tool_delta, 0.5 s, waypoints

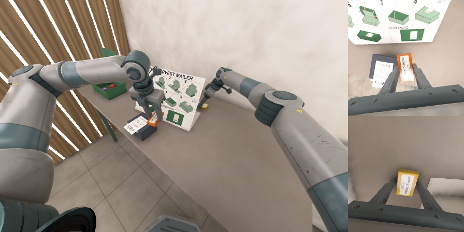R 199 507 686, -30 93 22, -57 0 -82, 75. L -90 380 408, 8 98 19, 92 0 -40, 45. Base. Head 13 42. Camera 527, 0 67 74, 100 0 0

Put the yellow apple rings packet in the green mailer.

R500500500500500500492 L500500500500500500497 B500500500
